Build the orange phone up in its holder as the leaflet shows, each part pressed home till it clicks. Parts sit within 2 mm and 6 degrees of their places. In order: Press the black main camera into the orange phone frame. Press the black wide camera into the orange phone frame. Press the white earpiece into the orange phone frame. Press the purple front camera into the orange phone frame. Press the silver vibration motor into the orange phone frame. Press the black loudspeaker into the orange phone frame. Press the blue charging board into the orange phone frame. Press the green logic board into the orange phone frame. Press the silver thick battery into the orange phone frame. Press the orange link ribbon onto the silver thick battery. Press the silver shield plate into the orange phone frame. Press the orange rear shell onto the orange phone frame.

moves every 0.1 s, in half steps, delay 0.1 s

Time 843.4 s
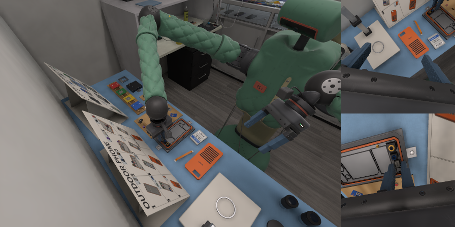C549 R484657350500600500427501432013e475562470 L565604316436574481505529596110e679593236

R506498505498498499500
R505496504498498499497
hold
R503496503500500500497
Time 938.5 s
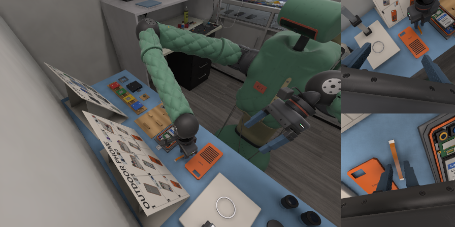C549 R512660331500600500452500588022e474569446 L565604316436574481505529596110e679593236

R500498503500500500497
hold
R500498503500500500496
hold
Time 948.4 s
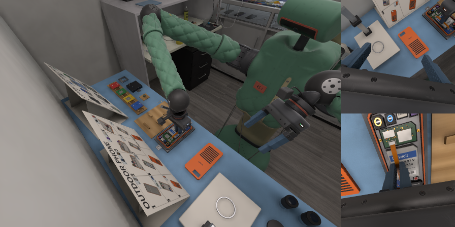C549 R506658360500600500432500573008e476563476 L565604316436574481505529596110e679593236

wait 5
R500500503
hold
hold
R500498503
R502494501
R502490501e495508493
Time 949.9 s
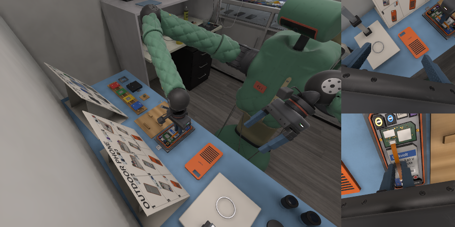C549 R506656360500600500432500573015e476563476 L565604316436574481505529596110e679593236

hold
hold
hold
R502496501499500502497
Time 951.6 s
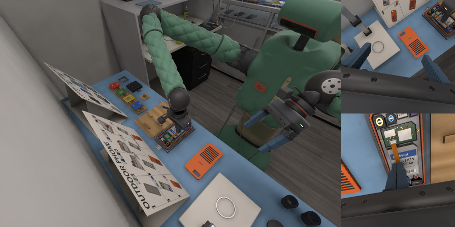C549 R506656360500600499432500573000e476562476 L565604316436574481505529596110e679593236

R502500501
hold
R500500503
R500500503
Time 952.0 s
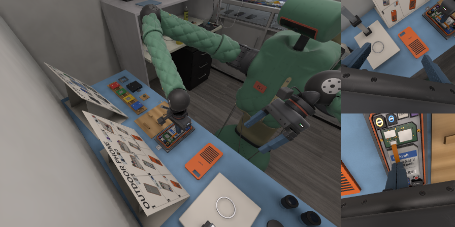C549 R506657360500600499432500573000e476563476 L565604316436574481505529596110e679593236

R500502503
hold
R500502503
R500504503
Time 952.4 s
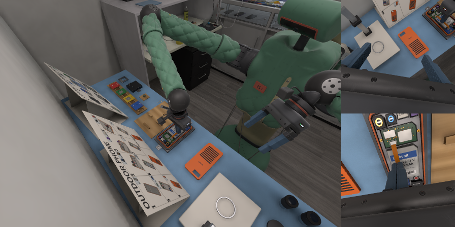C549 R506657360499600499432500573000e476563476 L565604316436574481505529596110e679593236

hold
R500504503
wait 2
R500502503
R500498503
R500490503
R499482507
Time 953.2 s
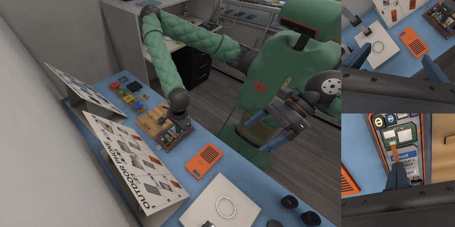C549 R506657360500600499432500573000e476563476 L565604316436574481505529596110e679593236

R497476513500504500500
R495476522500508500500
R492480529500514500500e501506527
R488486537500520500506e501510534
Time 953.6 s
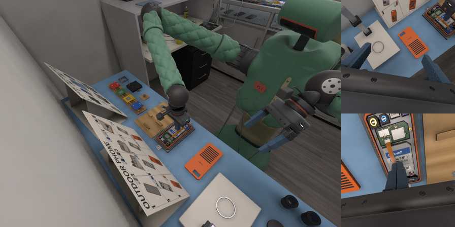C549 R505653363500600499435500576000e477561479 L565604316436574481505529596110e679593236

R487488541500526500500e504508537
R484488541500530500509
R483490543500532500500e514490537
R483494546500532500505e519476536
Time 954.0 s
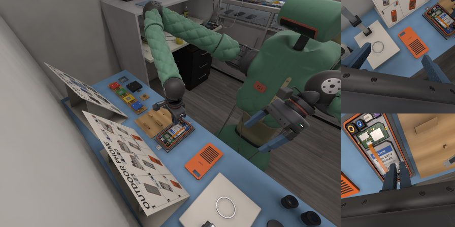C549 R502651371500600499450500587008e478562489 L565604316436574481505529596110e679593236

R485496550502532501500
R485498553502530501505
R483500553500532500500
R480500553500532500505
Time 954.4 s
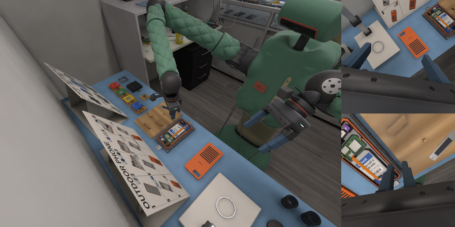C549 R498651381499600500471500596018e482560499 L565604316436574481505529596110e679593236

R480500553500532500500
R483502553500532500505e508528550
R483504553500532500500e509528549
R482506550502532501503e507528545
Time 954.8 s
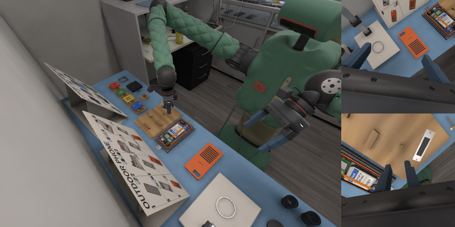C549 R494652392500600499495501600028e485564512 L565604316436574481505529596110e679593236

R483508546502532501500
R484510541500530500500
R485512537500532500500
R488514534500532500500
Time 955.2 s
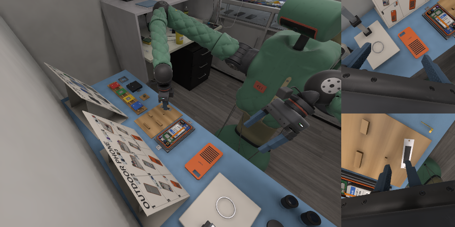C549 R490654401500600500517501598031e487570523 L564604316436574481505529596110e679593236

R490514528502530501500
R494514523502528501500
R496514515500524500500
R498514509500518500500
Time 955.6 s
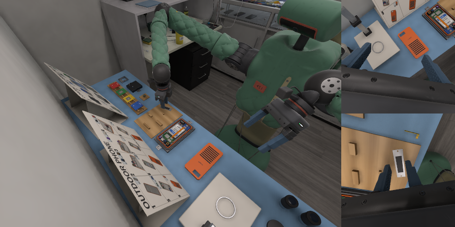C549 R488658406499600500538500593031e489574529 L564604316436574481505529596110e679593236

R502510504500510500500
R504504501500504500500
Re494504492
R502498501
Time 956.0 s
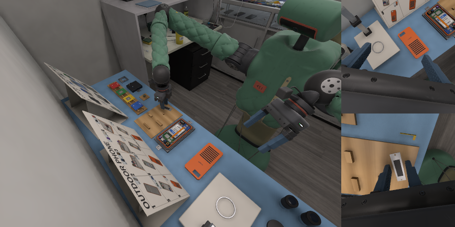C549 R488660407500600500544500590031e489576530 L564604316436574481505529596110e679593236

hold
hold
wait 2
R504496498
hold
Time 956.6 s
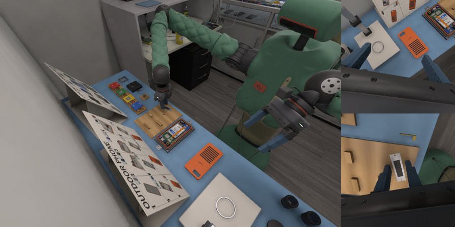C549 R488661407500600500544500590031e489577530 L564604316436574481505529596110e679593236

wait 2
R503498500
hold
R503500500
R503502500
R503504500
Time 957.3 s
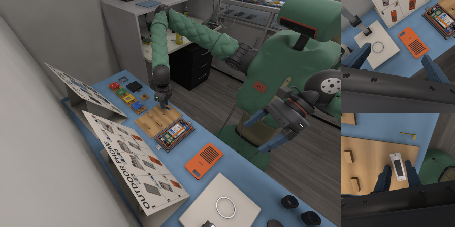C549 R488661407500600500544500590031e489576530 L564604316436574481505529596110e679593236

R501504498
R501504498
R503502500502502501500
R503500500
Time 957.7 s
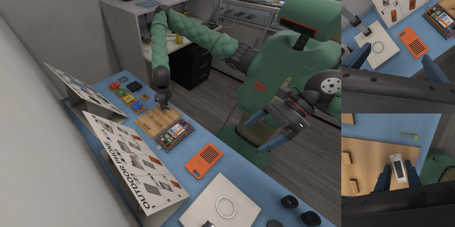C549 R488662407500600500544500590031e488576529 L564604316436574481505529596110e679593236

R503500500
hold
R503500500
R503498500
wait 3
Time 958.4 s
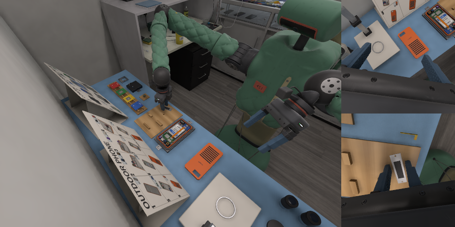C549 R488663406499600501545500589031e488576529 L564604316436574481505529596110e679593236

hold
hold
R503498500500500500497
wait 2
R502498501500500500497
hold
R502498501500500500497
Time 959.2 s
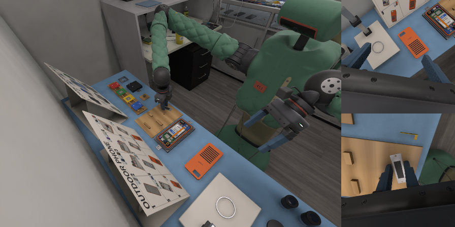C549 R488663406499600500545500589025e488576529 L564604316436574481505529596110e679593236

hold
R503496500500500500497
hold
R503498500500500500497
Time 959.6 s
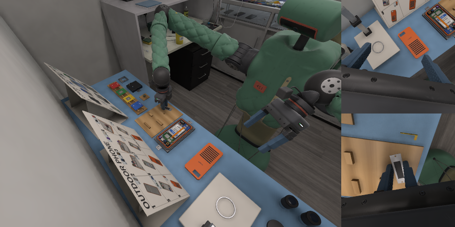C549 R488663406500600500545500589021e488576529 L564604316436574481505529596110e679593236

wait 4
R503496500
R503492500
R503488500
R503484500
R503480497
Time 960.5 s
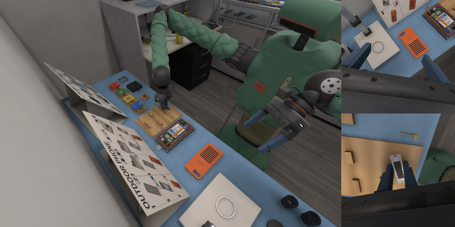C549 R488662406500600500545500589021e489576529 L564604316436574481505529596110e679593236

R504478493
R504474488502502501500
R504474485502506501500
R504476480500506500500
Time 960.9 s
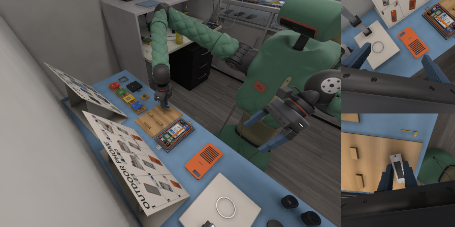C549 R488658405499600500545500589021e489573528 L564604316436574481505529596110e679593236

R503478474500506500500
R505480468500508500500
R508482465500508500500
R506484461499508502500e485476452
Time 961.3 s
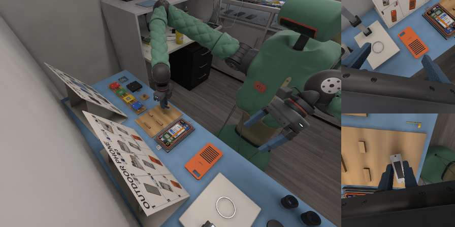C549 R488654400500600501550499587021e488568522 L564604316436574481505529596110e679593236

R503486461499506502500
R504492460500508500500
R506492458500508500500
R507492457498508499500
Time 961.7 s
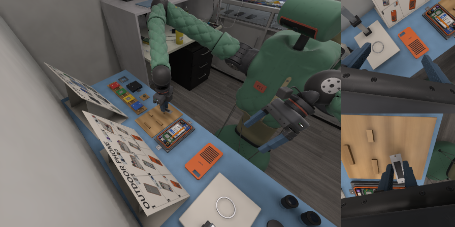C549 R489652392499600501554500584021e486562514 L564604316436574481505529596110e679593236

R507492457498506499500
R505492455500506500500
R504492454499508502500
R507492454499508502500e488488441
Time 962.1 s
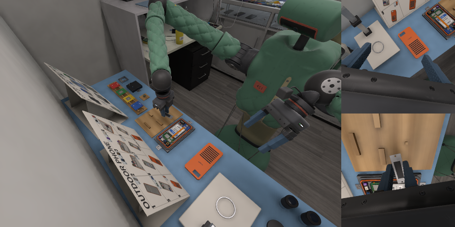C549 R490651382500600501559500581021e484557503 L565604316436574481505529596110e679593236

R507496454500506500500
R505498455500506500500
R505496455499508502500
R506498458499508502500
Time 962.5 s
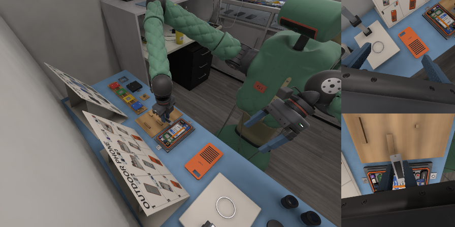C549 R491650372500600501563500578021e483553492 L565604316436574481505529596110e679593236

R504500460500508500500
R505502463498508499500
R503502464498506499500
R504502467500506500500e489504453
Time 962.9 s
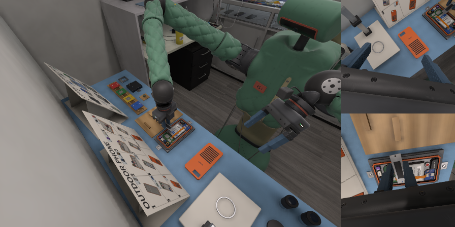C549 R492651363500600501567500574021e483550482 L565604316436574481505529596110e679593236

R504502470500506500500
R504504473499508502500
R505506475499506502500
R505510481500504500500
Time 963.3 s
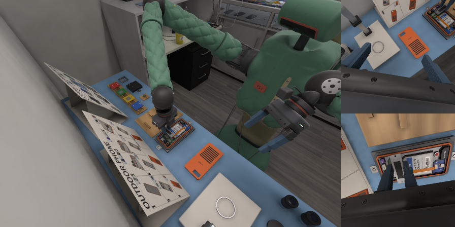C549 R492652357500600501571500571021e482550475 L565604316436574481505529596110e679593236

R503512487500504500500
R502512491
R501510496
R500506500
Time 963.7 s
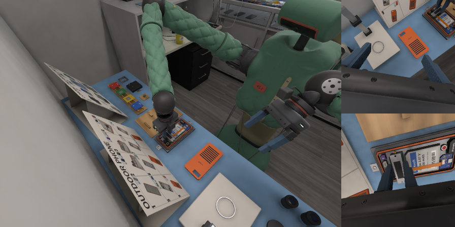C549 R493655353499600501573500569021e482550470 L565604316436574481505529596110e679593236

R502502501
hold
R502498501
hold
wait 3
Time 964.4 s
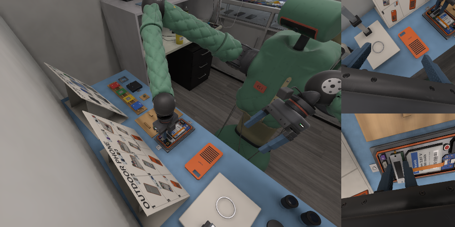C549 R493656353499600501573500569021e481550469 L565604316436574481505529596110e679593236

R499498504
hold
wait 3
R499496502
R499498502
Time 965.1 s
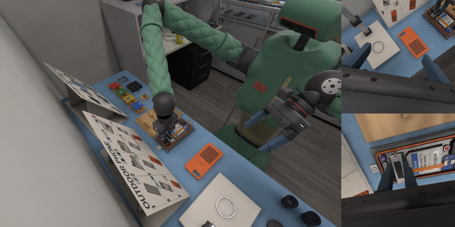C549 R492656353499600501573500569021e481550469 L565604316436574481505529596110e679593236

R500500503
hold
R500500503
R500500503498502499500
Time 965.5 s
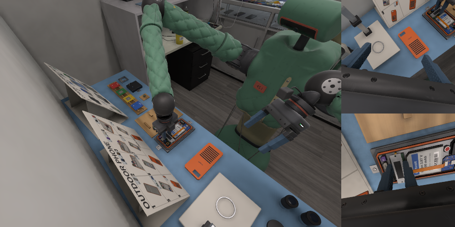C549 R492656353499600501573500569021e481550470 L565604316436574481505529596110e679593236

R500500503
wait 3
R502498501
R502500501
hold
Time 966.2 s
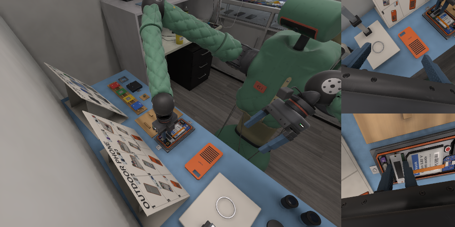C549 R492657353500600500573500568021e481551470 L565604316436574481505529596110e679593236

R502500501
hold
R502500501
hold
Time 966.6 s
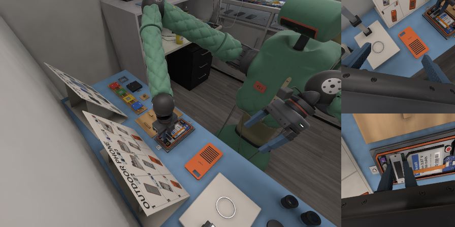C549 R492657353500600500573500568021e481551470 L565604316436574481505529596110e679593236

R500500503
hold
hold
R502500501500500500504
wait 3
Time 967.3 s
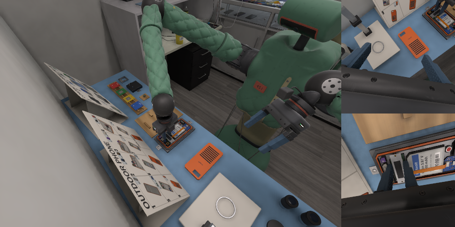C549 R492658353500600500573500568025e481551469 L565604316436574481505529596110e679593236

hold
R500498503
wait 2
R502494501
R502490501
R500488500
R500490500
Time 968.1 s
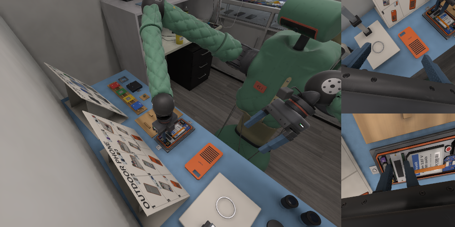C549 R492657353500600500573500568025e481551470 L565604316436574481505529596110e679593236

R503492500
R507496498500498500497
R509496495
R509498495
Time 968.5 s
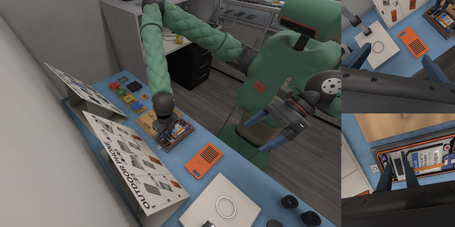C549 R493656353500600500573500568025e481550469 L565604316436574481505529596110e679593236

R508498496499500502497
hold
R503496500500500500497
hold
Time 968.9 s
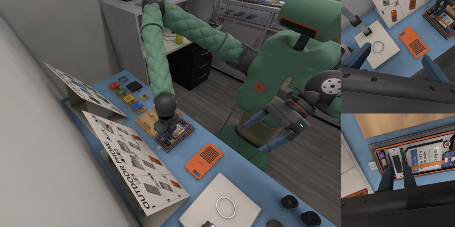C549 R494656352499600500573500569019e482549468 L565604316436574481505529596110e679593236

R502498501500500500497
hold
R500498503500500500497
hold
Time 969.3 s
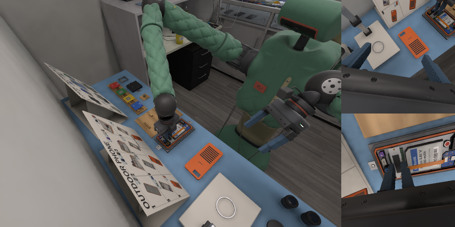C549 R494656351500600500573500569013e482549468 L565604316436574481505529596110e679593236

R502496501500500500497
Re493512489
R502498501500500500497
hold
